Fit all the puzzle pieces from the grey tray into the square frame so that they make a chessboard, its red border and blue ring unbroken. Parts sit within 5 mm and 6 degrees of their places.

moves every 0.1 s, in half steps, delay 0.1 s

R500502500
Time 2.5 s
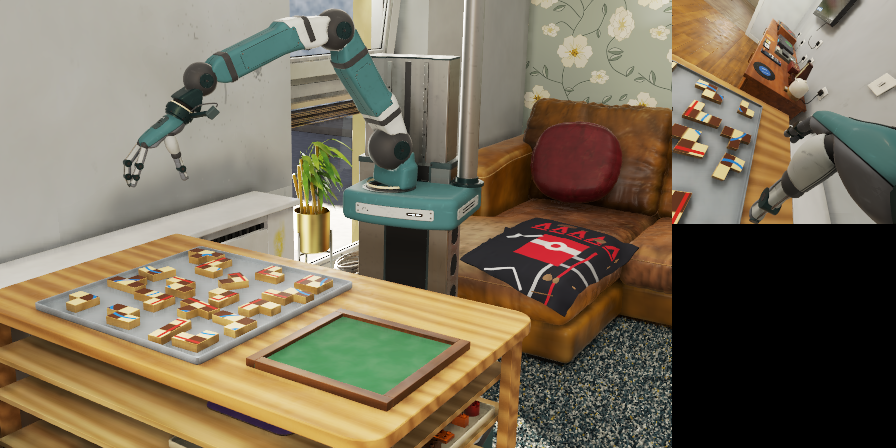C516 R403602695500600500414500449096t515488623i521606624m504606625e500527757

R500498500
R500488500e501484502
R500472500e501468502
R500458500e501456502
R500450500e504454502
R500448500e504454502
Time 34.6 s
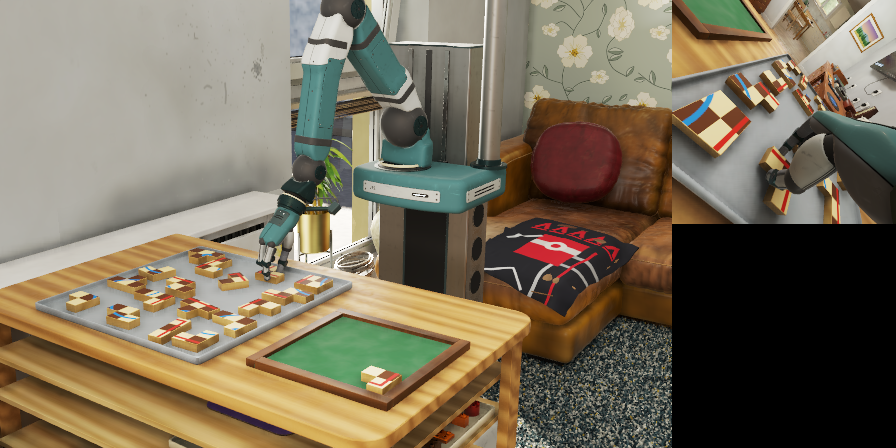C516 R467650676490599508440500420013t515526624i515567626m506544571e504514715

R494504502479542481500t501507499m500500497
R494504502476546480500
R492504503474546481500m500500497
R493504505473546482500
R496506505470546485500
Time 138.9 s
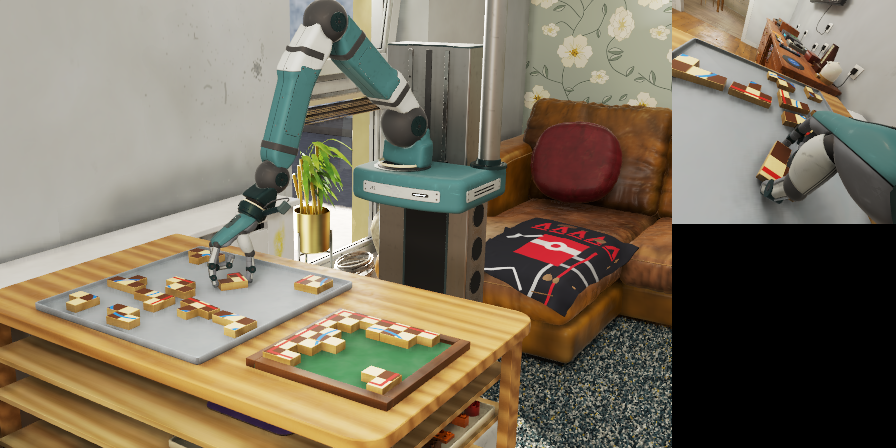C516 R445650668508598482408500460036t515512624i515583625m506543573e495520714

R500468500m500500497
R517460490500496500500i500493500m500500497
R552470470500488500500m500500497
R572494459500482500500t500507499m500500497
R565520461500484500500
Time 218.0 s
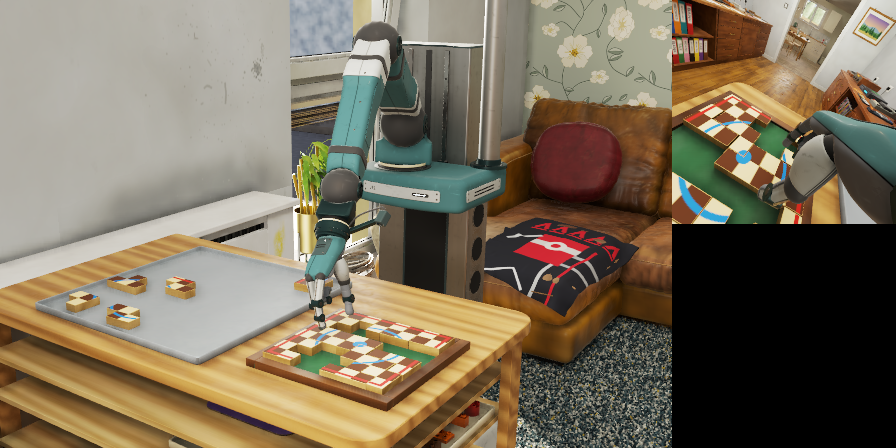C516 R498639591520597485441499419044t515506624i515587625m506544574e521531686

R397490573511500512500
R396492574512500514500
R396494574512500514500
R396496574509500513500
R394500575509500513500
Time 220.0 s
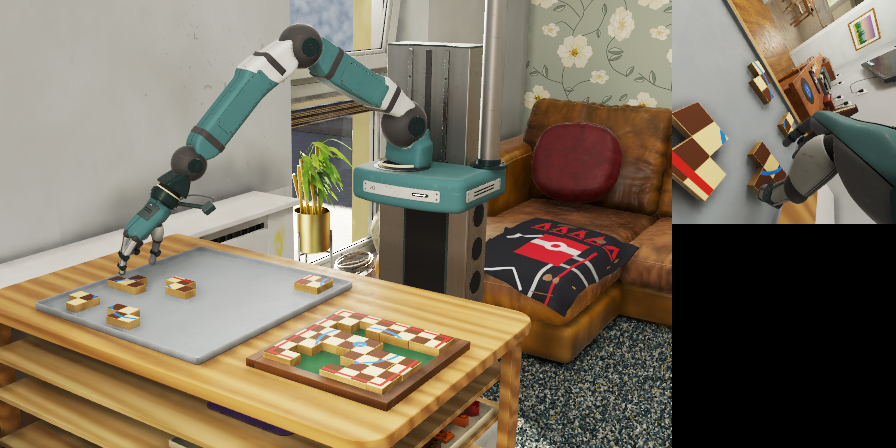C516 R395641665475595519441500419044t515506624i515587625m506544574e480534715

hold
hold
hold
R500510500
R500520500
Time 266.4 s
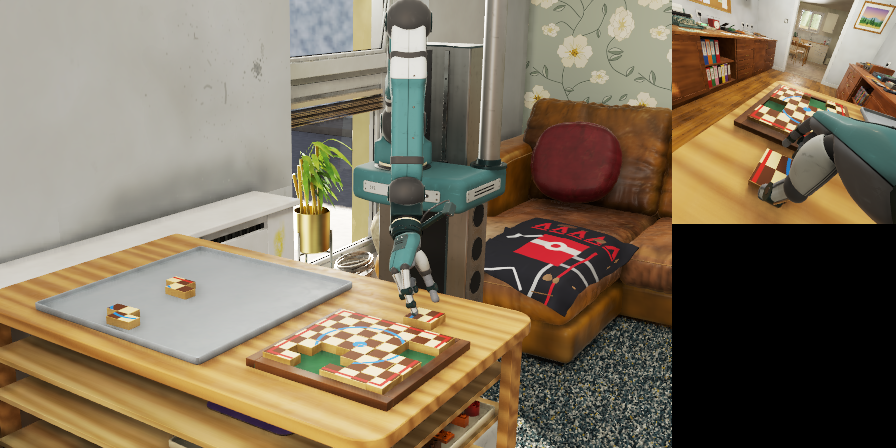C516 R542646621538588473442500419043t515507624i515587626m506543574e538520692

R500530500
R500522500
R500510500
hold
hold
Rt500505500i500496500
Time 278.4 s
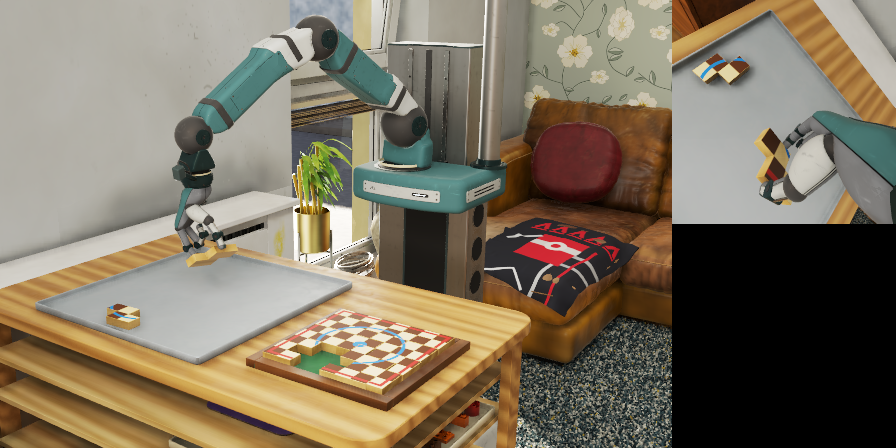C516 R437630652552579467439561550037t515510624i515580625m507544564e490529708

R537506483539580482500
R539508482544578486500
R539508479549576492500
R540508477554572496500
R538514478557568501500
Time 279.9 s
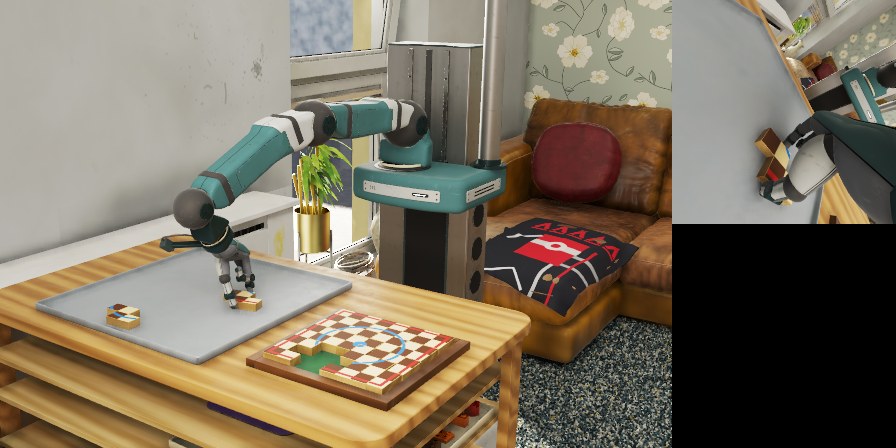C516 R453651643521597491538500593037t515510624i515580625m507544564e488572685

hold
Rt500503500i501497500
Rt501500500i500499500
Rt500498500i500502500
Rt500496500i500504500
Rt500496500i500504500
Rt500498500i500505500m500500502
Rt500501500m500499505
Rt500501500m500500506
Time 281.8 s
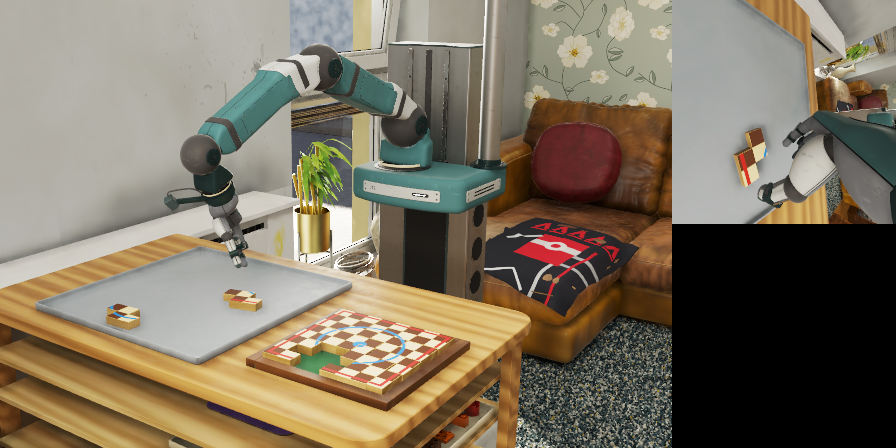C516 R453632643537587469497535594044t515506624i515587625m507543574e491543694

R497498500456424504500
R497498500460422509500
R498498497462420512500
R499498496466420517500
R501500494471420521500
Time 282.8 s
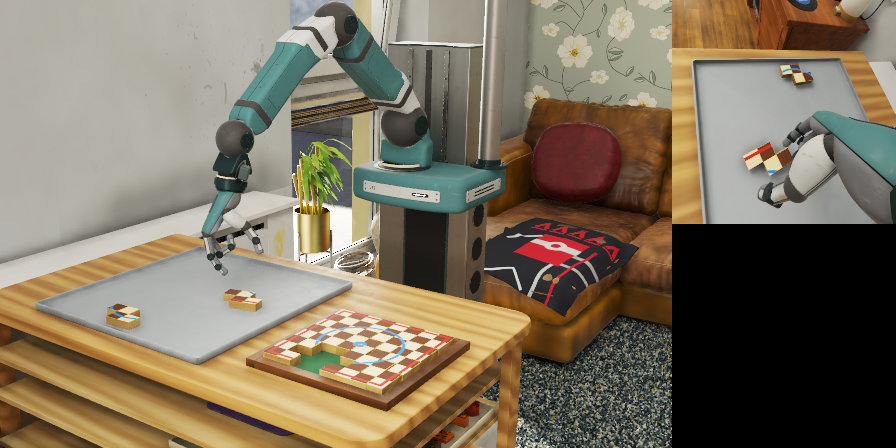C516 R453631643549587493413548486044t515506624i515587625m507543574e500522706

R508504494492422540500
R509506496494424543500
R510508497496424547500
R512510499498426548500
R512520499500432549500
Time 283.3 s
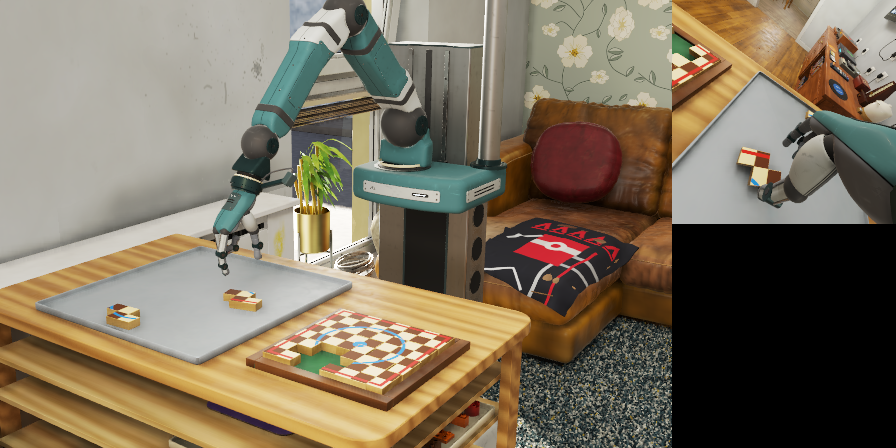C516 R453632643511599509433515427044t515506624i515587625m507543574e505517709

R509536499502440548500
R507550500503456535500
R504556499501478519500
R502544499
R502524499
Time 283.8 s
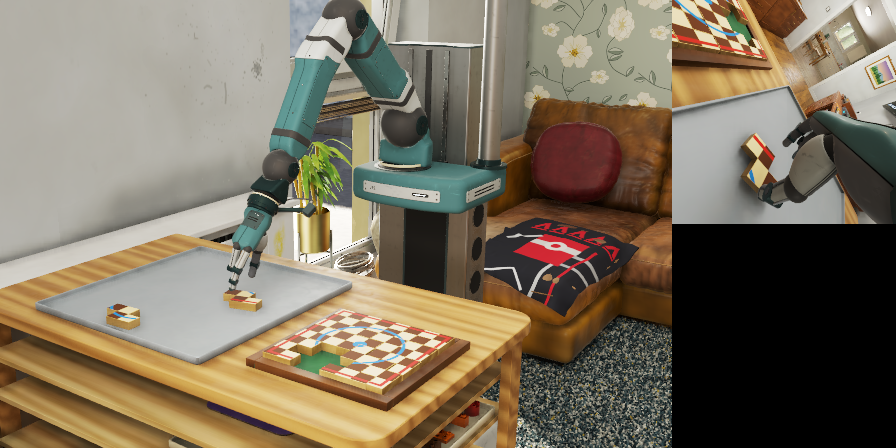C516 R454642643478597509463500407044t515506624i515587625m507543574e505519706

hold
hold
hold
R498510501
R497520500500502497500
R499528498
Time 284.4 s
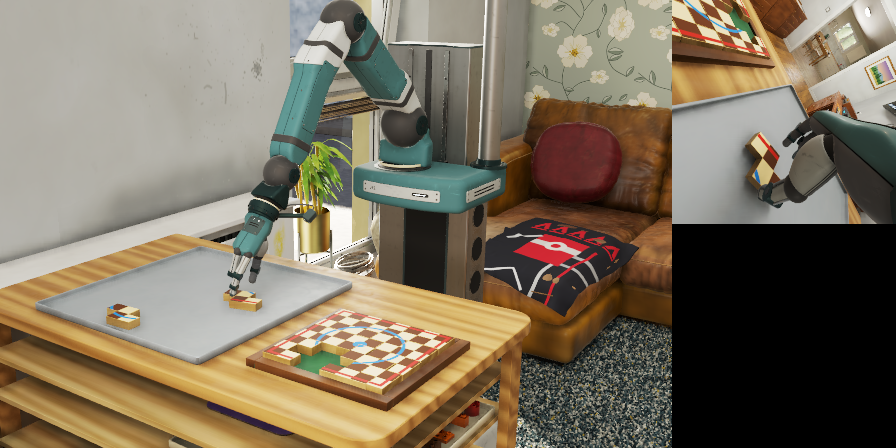C516 R454644642478597508463499407044t515506624i515587625m507543574e504521705

R500530500
R500520500
R500510500
hold
R500502500
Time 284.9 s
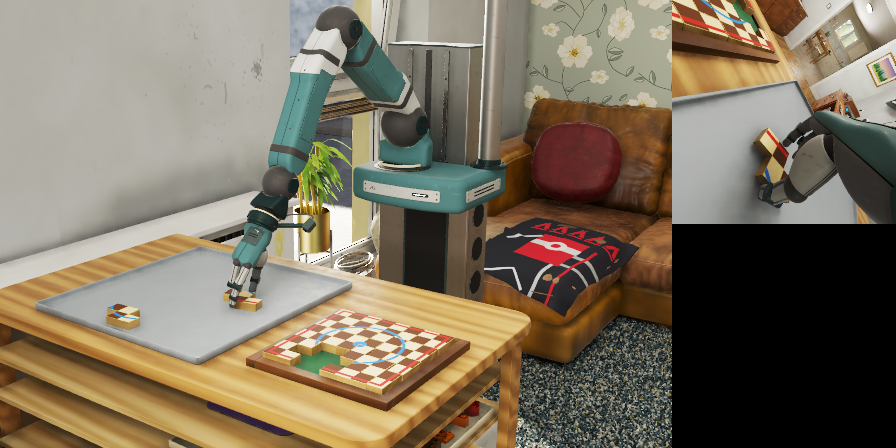C516 R454649642479597509462500408044t515506624i515587625m507543574e502524702

Rt500505500i500494500
hold
Rt500505500i500495500
Rt500504500i500495500
Rt500503500i500496500
Rt500506500i500493500m500500497
R500502500499502498500
R497502500495516489500t501507500i501493500m500500497
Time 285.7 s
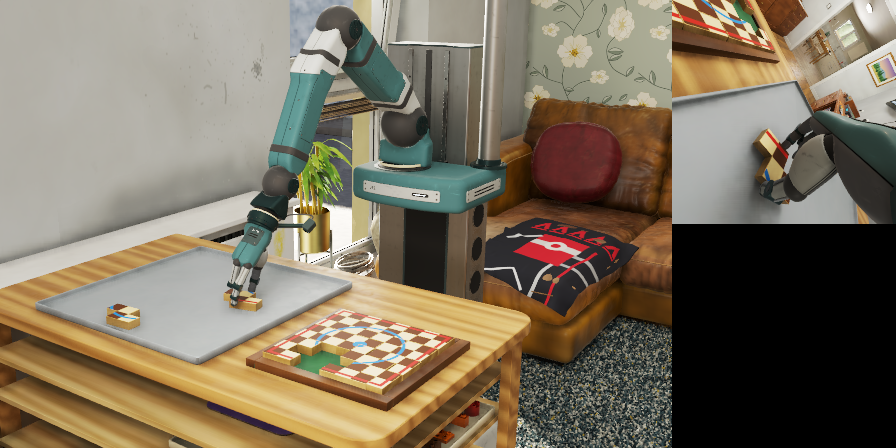C516 R454649642479597509462500408037t515510624i515581625m507543573e502524702

R496502501489530481500m500500497
R494502502484542474500t501508500m500500497
R493504505480548472500m500500497
R495504506478552472500
R495504506474552474500m500500497
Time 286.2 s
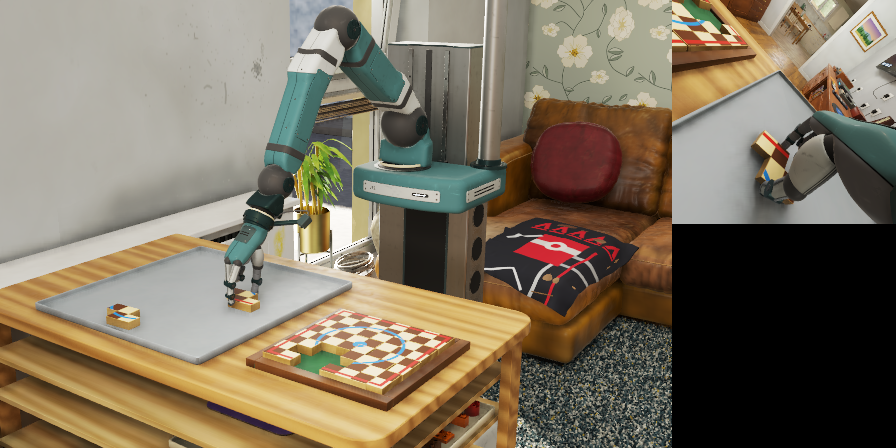C516 R454649642497600502438500421036t515511625i515581626m507543568e501524703

R497504507471552476500
R497506507469550478500
R497506507470544482500m500501499
R497504507474534487500
R498488504489512495500
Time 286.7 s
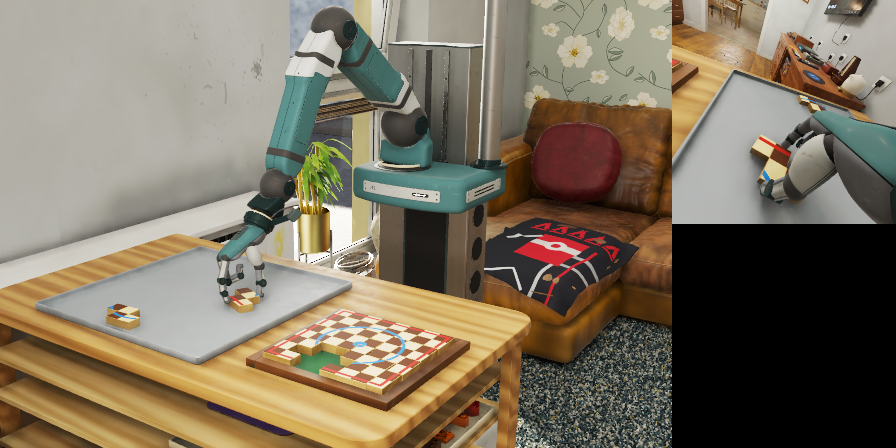C516 R453650643513596474411500455036t515511625i516581626m507544565e499524704

R501468494508490504500
R510450476517474510500
R521444453519468509500
R538452419512468506500
R552468390504472502500
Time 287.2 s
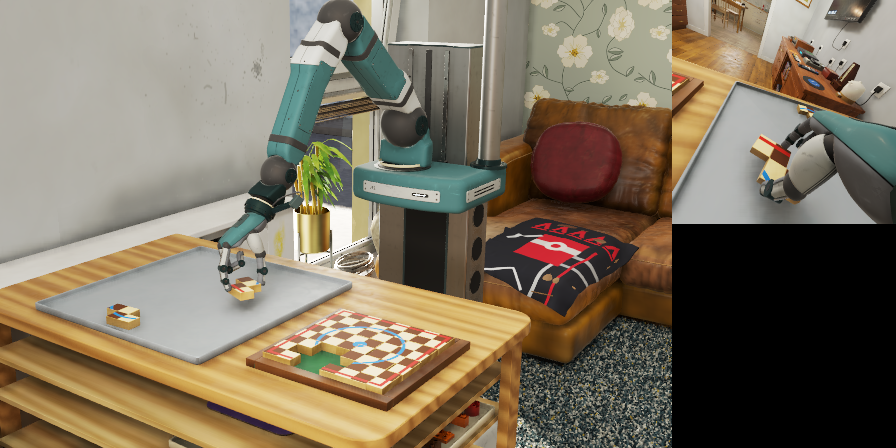C516 R455641639513597478414500448037t515511625i515581626m507544565e504520706

R560484374500476500500
R562492373500478500500
R562496373500478500500
R563502372498480501500
R563506372497482500500
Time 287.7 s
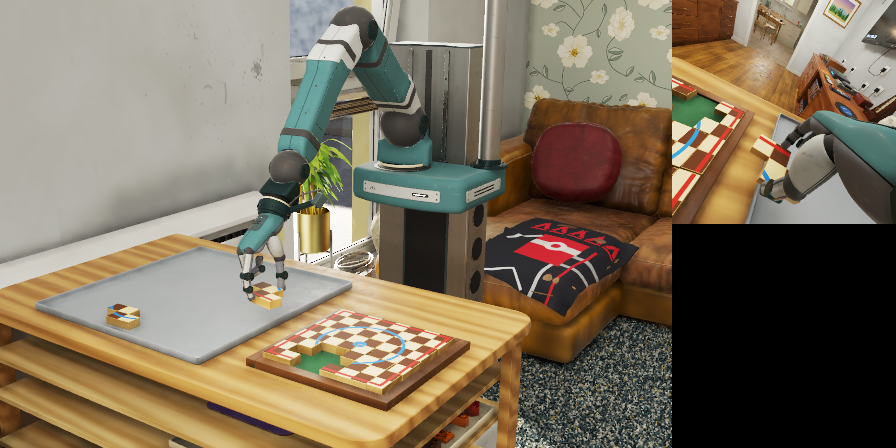C516 R469636609516597484428501431037t515511625i515581626m507544565e510525695

R565510373497482500500
R562518377500484500500
R557526383500486500500
R544532413497490500500
R528532443497494500500
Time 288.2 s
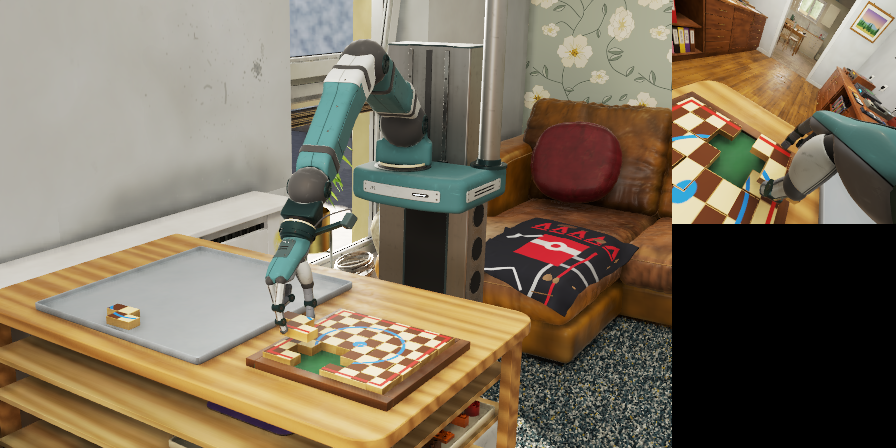C516 R485639578519597487440501420037t515511625i515581626m507544565e515542680

R513522474
hold
R500504500498500501500
Rt502507499i500493499
hold
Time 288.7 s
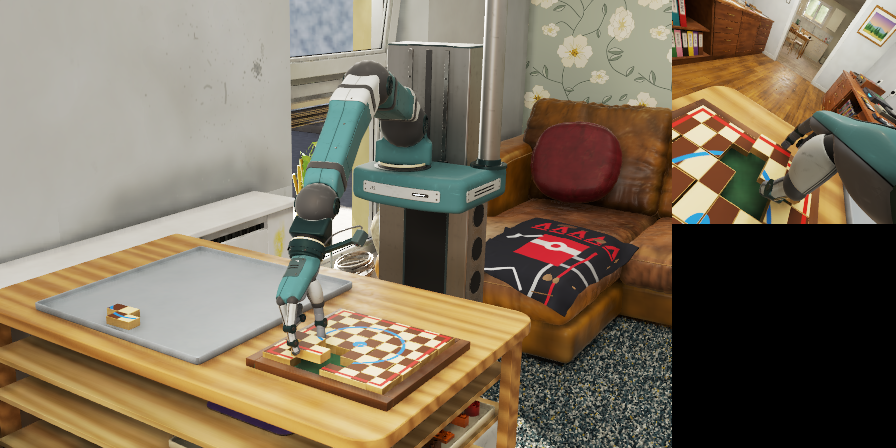C516 R488643570519597487442500419037t515511625i515581626m507544565e516550676

R499504498499502498500
R497508500498504497500
R497512500
R497514500
R499512498t499507500
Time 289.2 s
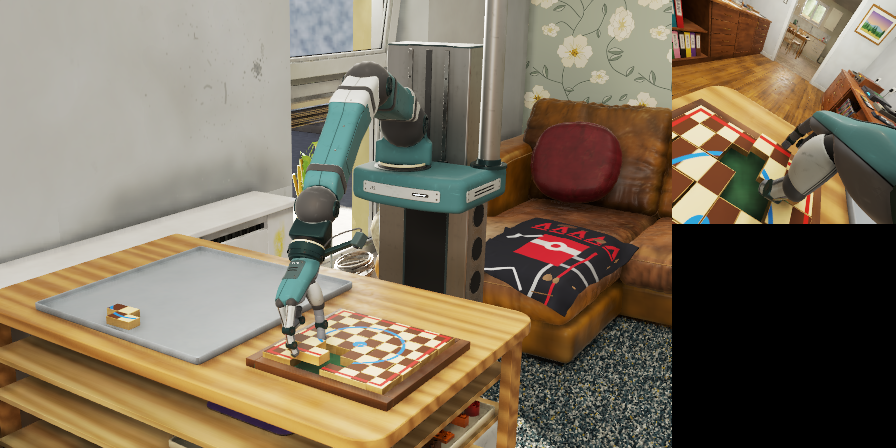C516 R488644570520597486441500420037t517511624i515581625m507544565e516551675

R500512500
R500510500
R502506499
hold
R502502503
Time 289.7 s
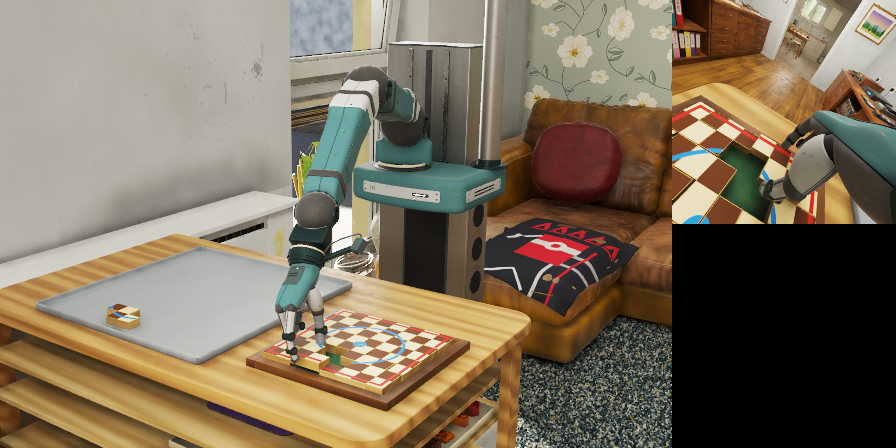C516 R488646570520597485441500420037t516510624i515580625m507544565e516553675

R499502506
hold
R494502499
hold
R499502498
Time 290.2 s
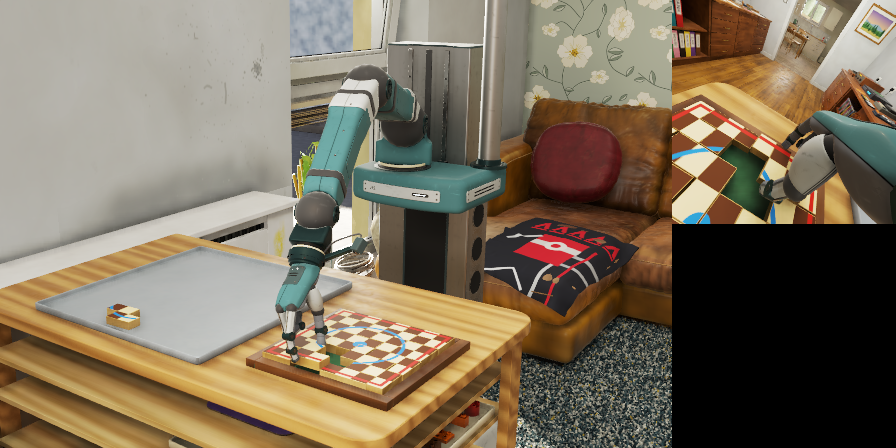C516 R488646570520597485441500420037t516510624i515580625m507544565e516552675

hold
hold
hold
R501510502
R501518502
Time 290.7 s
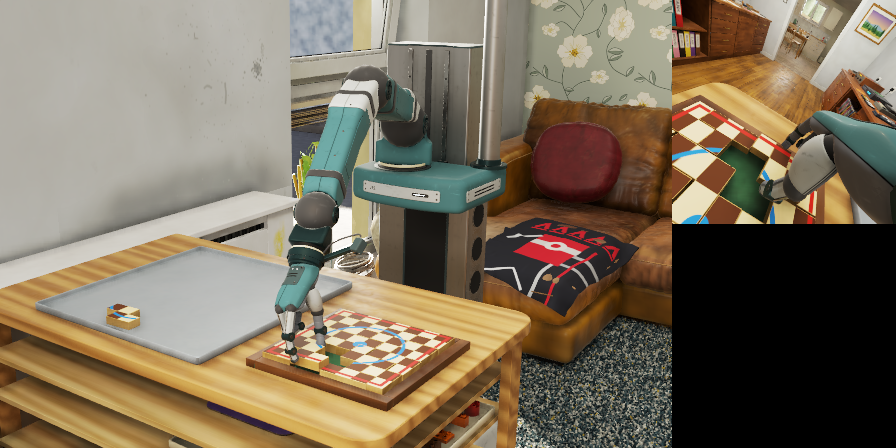C516 R488646570520597485441500420037t516510624i515580625m507544565e516553675

R500516500
R499508498501498502500
hold
hold
Rt500506500i501495500
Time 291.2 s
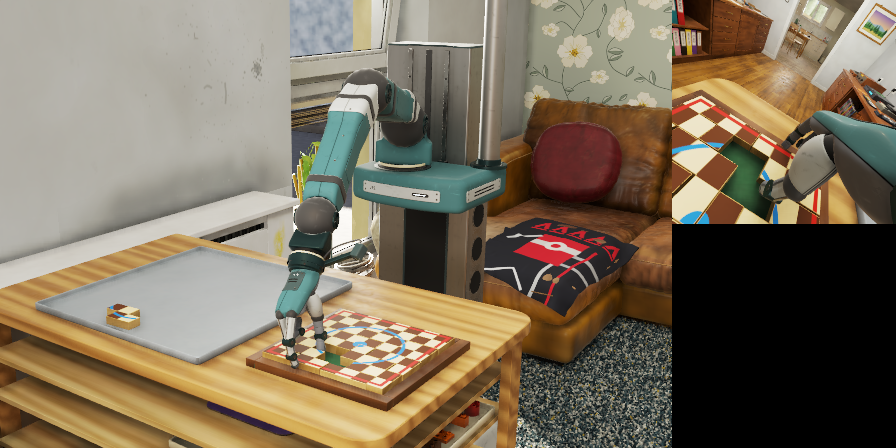C516 R488649570519597486441500419037t516510624i515581625m507544565e516554674

Rt500502500i500498500
Rt500499500i500501500
Rt500497500i500503500
Rt500495500i500504500
Rt500496500
Rt500499500i500503500m500499504
Rm500500506
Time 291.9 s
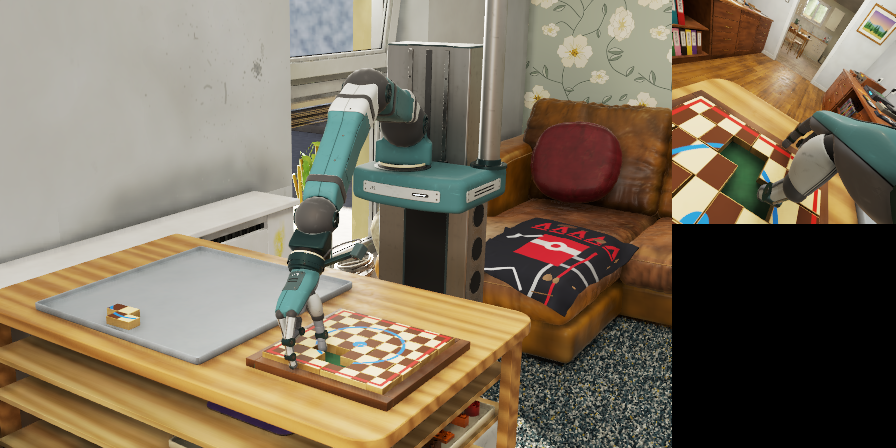C516 R488649570519597486441500419044t516506624i515585625m507544565e516554674

R500498500m500500506
R500480500m500500505
R497462502m500500504
R473454514502500503500
R446458531505500507500
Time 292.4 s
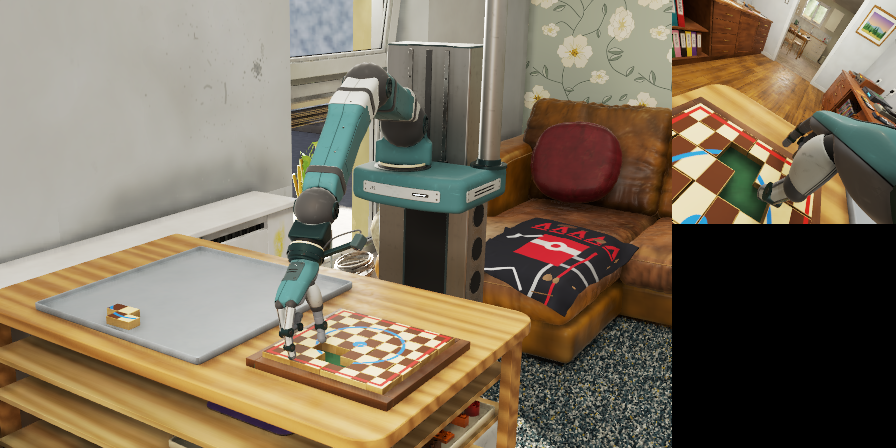C516 R487643570519597486441500419044t516506624i515586625m507544573e516552675

R418468546507498510500
R403476557509498513500
R392486562509498513500
R389490561509498513500
R387496563509498513500
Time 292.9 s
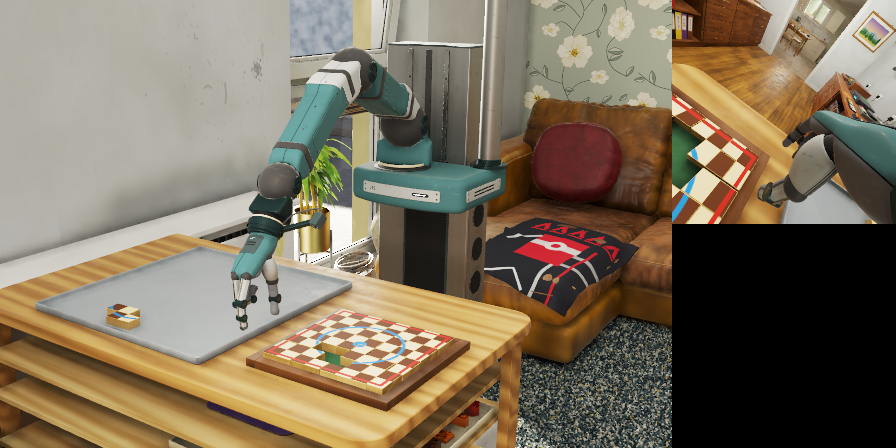C516 R464636583509599493442500418044t516506624i515586625m507544574e509544682

R387498563509498513500
R389502564510496515500
R387504565510496515500
R389506564509496513500
R389506564509498513500
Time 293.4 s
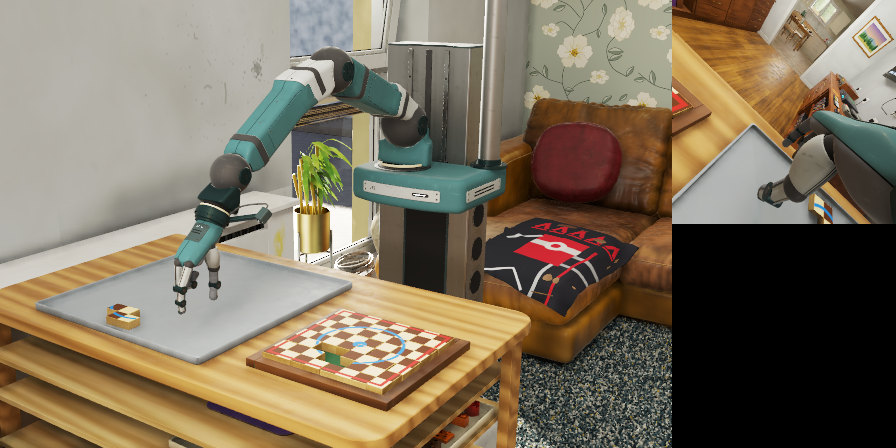C516 R436636599497600501445500417044t516506624i515586625m507544574e497544688

R389512564509498513500
R389516564508496514500
R392522562508496514500
R401526558506498513500
R425532543507498510500
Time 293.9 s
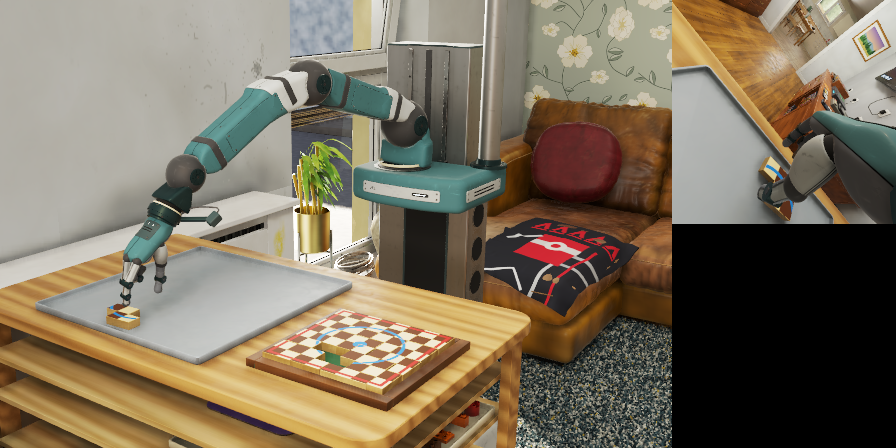C516 R408639615485599509447500415044t516506624i515586625m507544574e486551694

R454532528
R478522513
R492510506500500503500
R498502501
hold
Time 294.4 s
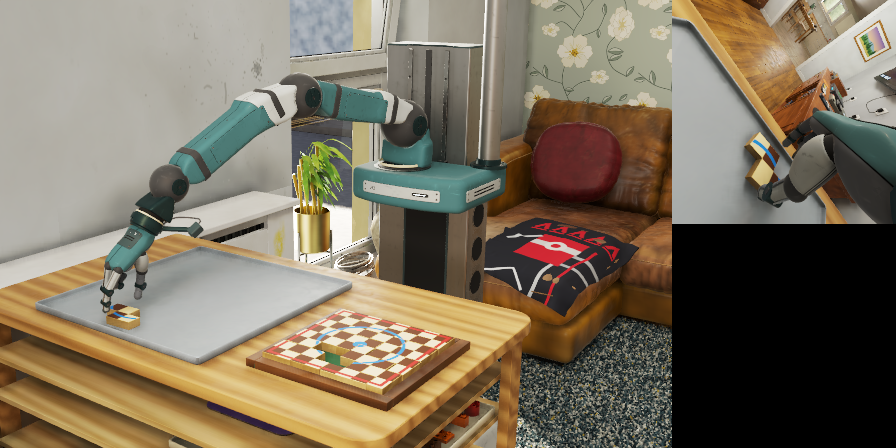C516 R399644620482598511447500415044t516506624i515586625m507544574e481558696

R500504500
R500512500
R500520500
R499528498
R499530498
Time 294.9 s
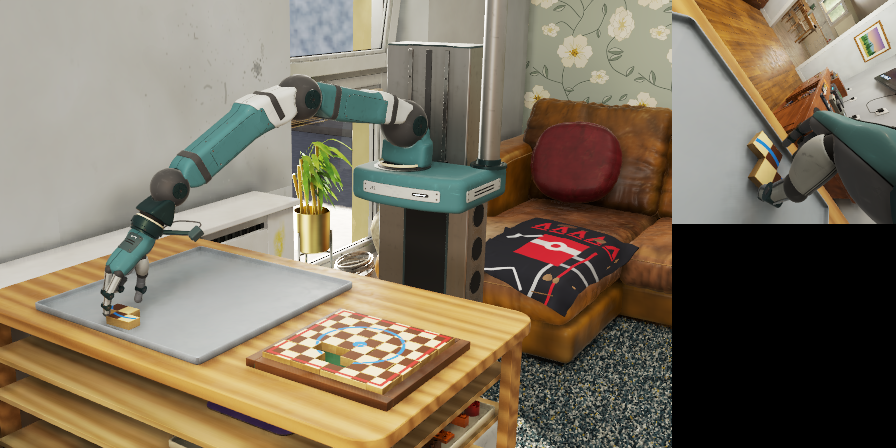C516 R399646620481598511447500415044t516506624i515586625m507544574e481559695

R500522500
hold
hold
Rt500504500i500495500
hold
Rt500504500i500495500
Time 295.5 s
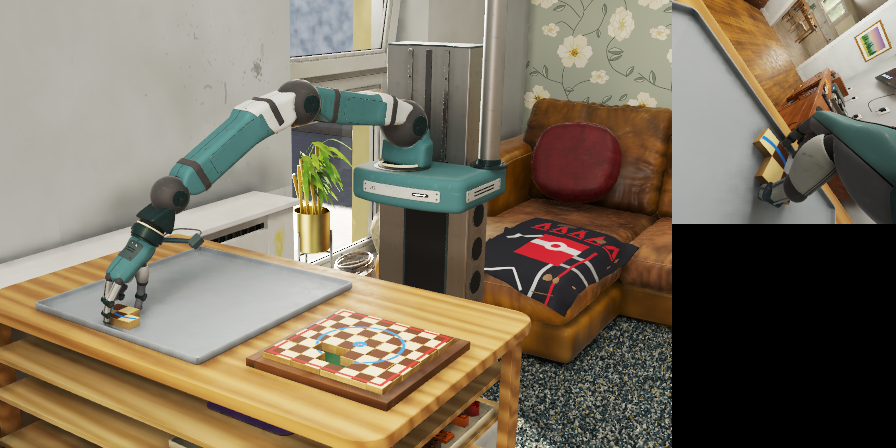C516 R399650620481598511447500415043t516507624i515585625m507544574e480562695

Rt500504500i500495500
Rt499500500i500499500
Rt500504500i500495500m500500499
R500502500499504498500t500506500i500494500m500500497
R498502501493516490500t501507500i501493500
R497502502486532480500t501508500m500500497
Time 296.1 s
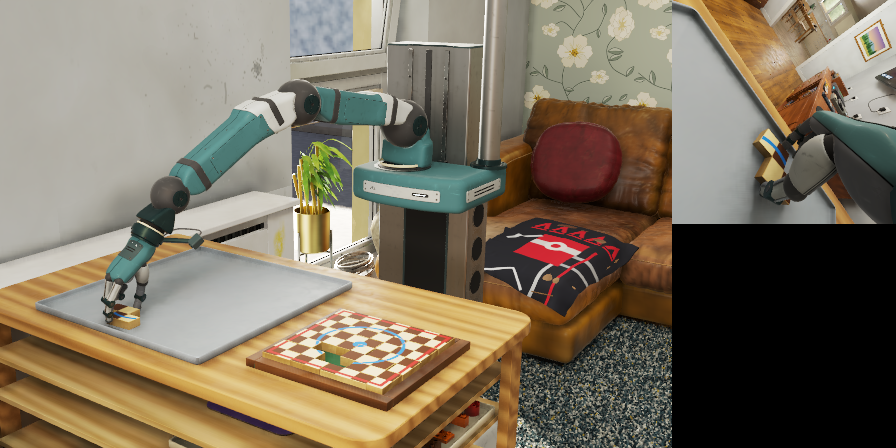C516 R399650620482598511447500415037t515510624i515581626m507544573e480562695

R498502504480544475500m500500497
R498502504476548473500m500500497
R499504506473550475500i500493499m500500497
R500504507471550479500
R501504509467550482500m500500497
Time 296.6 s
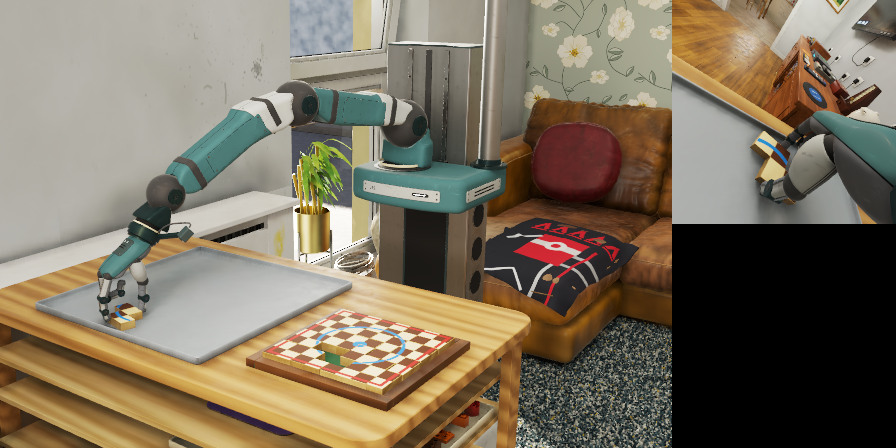C516 R399650621504600495420500440037t515510625i516580626m507544568e479562696

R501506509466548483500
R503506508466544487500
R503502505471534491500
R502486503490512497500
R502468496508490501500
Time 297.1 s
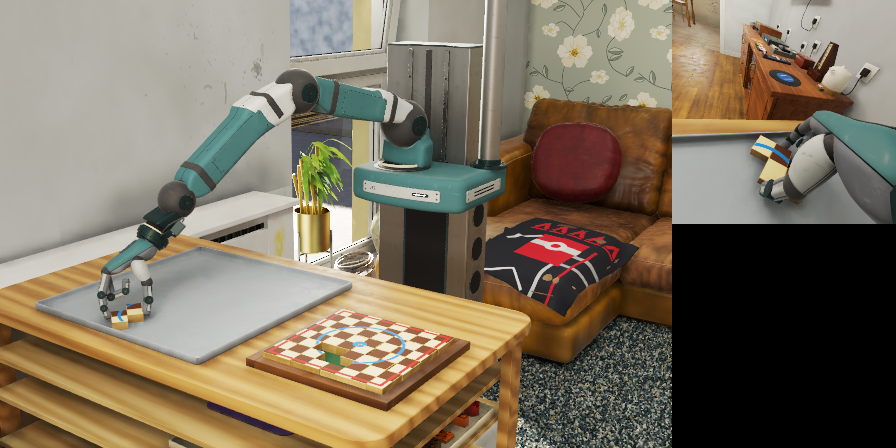C516 R400650621509593464403500475037t515510625i515580625m507544565e479556698

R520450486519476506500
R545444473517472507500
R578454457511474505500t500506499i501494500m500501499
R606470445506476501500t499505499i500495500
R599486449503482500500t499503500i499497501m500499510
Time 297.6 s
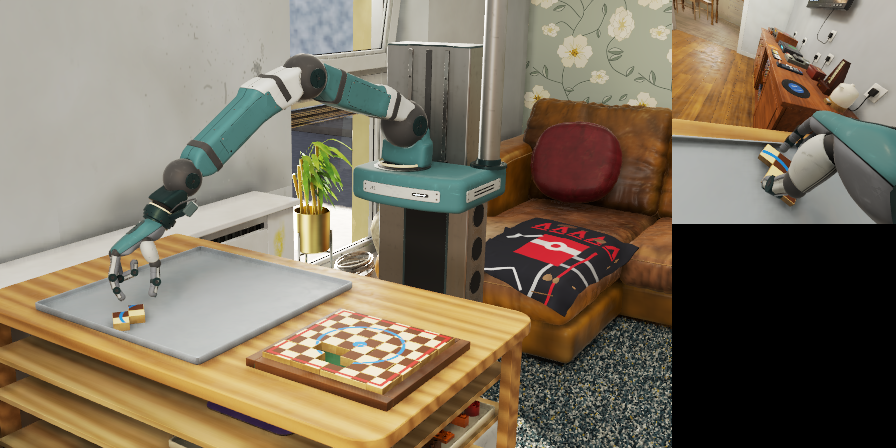C516 R409639617511596475408500460026t516518624i516573625m507544565e485547697

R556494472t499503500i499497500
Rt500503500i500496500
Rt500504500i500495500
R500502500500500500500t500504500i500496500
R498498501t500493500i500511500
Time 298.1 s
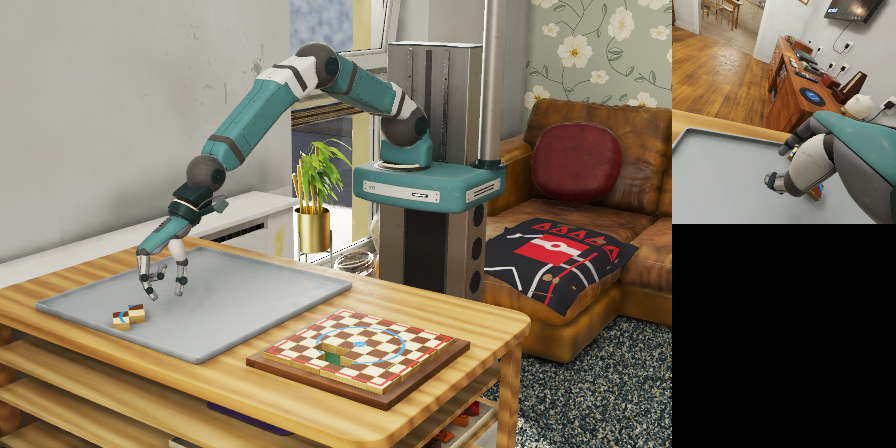C516 R422636611512597477412500453017t515523624i515567625m507543574e490543695

R498482501t500482500i500521500
R492468503i500519500
R470468514500504500500
R442482526500510500500
R422494536500512500500
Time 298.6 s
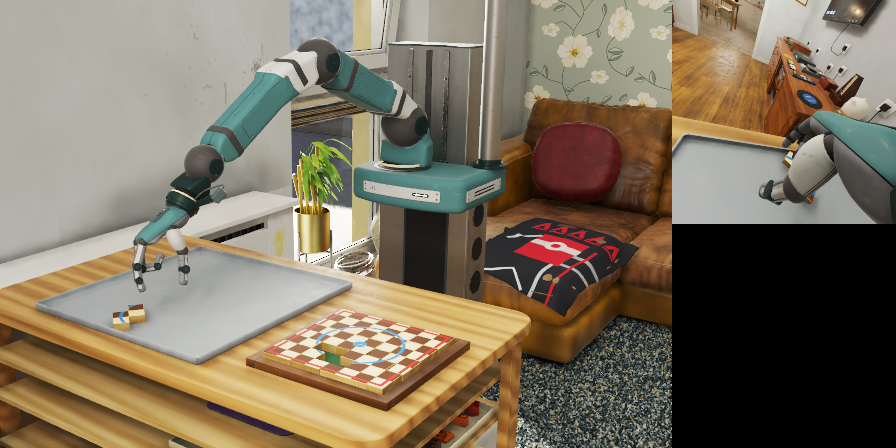C516 R419631612512597477411500454042t515508624i515586625m507543575e490540697

R417498539500512500500
R433500533500510500500
R453502521500508500500
R476502512
hold
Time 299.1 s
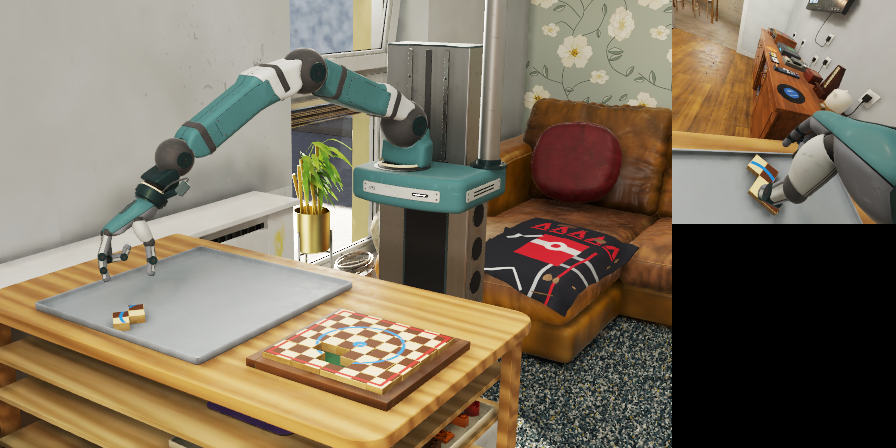C516 R402630619510597476407500462044t515506624i515587625m507543575e483546700

hold
R498502501
R498508501497502500500
R501538502490512497500
R504566502484518494500
